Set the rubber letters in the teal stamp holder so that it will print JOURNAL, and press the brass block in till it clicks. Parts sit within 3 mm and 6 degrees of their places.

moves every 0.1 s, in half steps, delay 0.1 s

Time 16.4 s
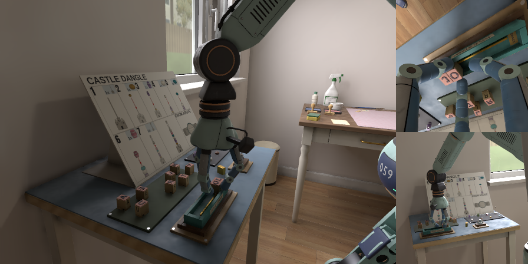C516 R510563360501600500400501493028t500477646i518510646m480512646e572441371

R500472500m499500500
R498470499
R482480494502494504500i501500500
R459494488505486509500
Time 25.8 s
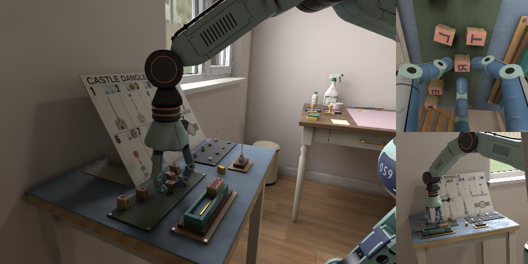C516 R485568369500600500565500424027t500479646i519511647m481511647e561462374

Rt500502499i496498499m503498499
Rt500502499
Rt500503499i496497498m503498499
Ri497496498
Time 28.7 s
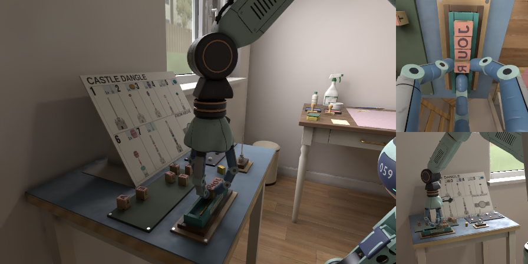C516 R507562354500600501559501419021t500480646i517510646m486508645e572442367

R500508503
R499504502
R500502500
hold
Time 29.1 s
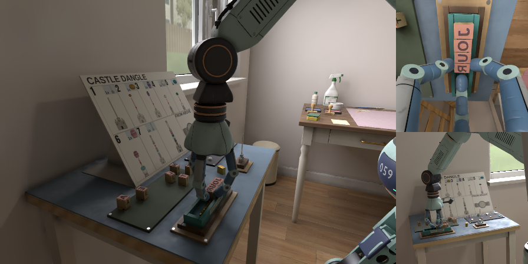C516 R507564355500600501559501419021t500480646i517510647m486508645e571443367

hold
Rt500502499i499497499
Rt500501500i500499500
Rt500498500i502501500m498501500
Rt500496500i503502500m497502500
Rt500497500
Rt500499500m497502500
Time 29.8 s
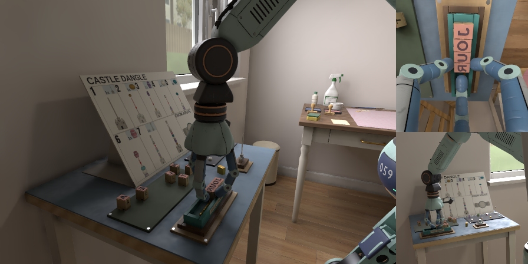C516 R507564354500600501559501419025t500478646i519511647m485508645e571443367

R500494500m497502501
R500484500i501500500m497502501
R500476500t500499500m497502501
R500470500
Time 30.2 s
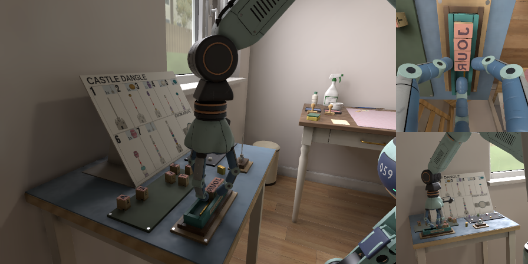C516 R507562355500600501559501419029t500477646i520512647m482510646e572442367

R495472506
R486486522
R473500545500498500500
R459506570500496500500
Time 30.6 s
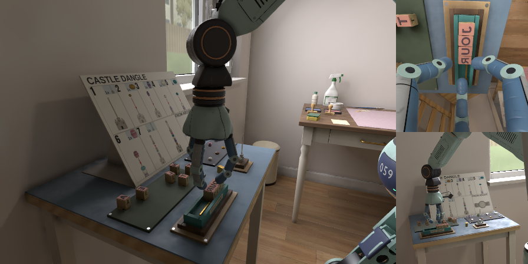C516 R506557357500600501559501419032t500476646i521512647m480512646e573440369

R450504585500496500500
R447504588
R447502588499496502500
R447500588
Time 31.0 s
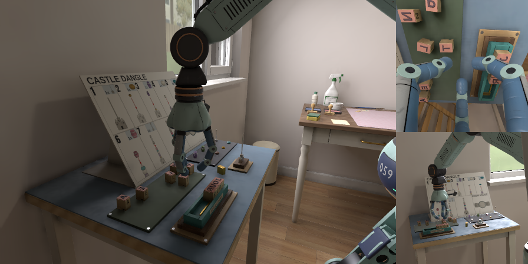C516 R496558374501600501561500421032t500476646i521512647m480512646e568447377

R452504579
R466516557500498500500
R478520536
R491510515
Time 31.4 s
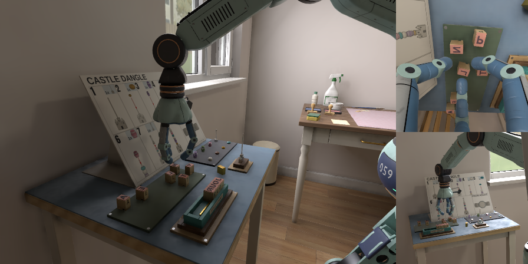C516 R486559390501600500563499422032t500476646i521512647m480512646e563457385

hold
hold
hold
R500512497500504500500
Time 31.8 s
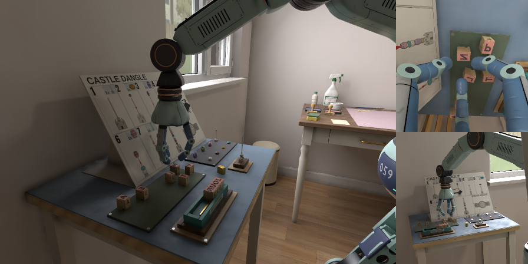C516 R485561392500600500563500422032t500476646i521512647m480512646e562459386

R502524497500506500500
R502526497
R501522498
R500518500
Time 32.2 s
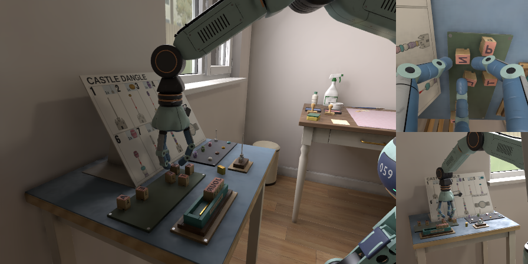C516 R485564392500600500561500421032t500476646i521512647m480512646e561461386

R500512500t500505500i496497500m503498501
hold
Rt500502500i499499500m501499500
Rt500503499i495497498m504498498
